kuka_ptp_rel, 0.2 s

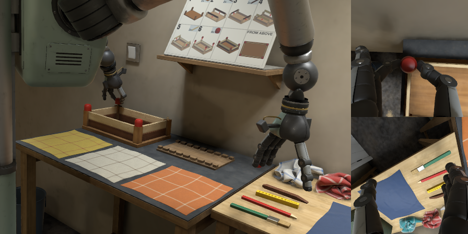R joints -53 133 27 104 -52 16 49, 508 -379 168, 0 0 -100, 0 100 0, 126, tips 0 -75 145, 23 74 147, 0 74 147, -23 74 147. L joints 96 93 -117 93 -45 -16 -163, 471 679 116, 40 27 -88, 40 -91 -10, 24, tips 0 21 144, 23 -83 144, 0 -22 146, -23 -79 145. Torso joints 790. Base. Camera -138 -969 480, 48 85 -24, 88 -47 9

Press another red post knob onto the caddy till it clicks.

L: PTP_REL {A1 -0.36, A2 -0.24, A3 -0.26, A4 -0.24, A5 0.60, A6 0.10, A7 0.05}
L: GRIP(9.9)
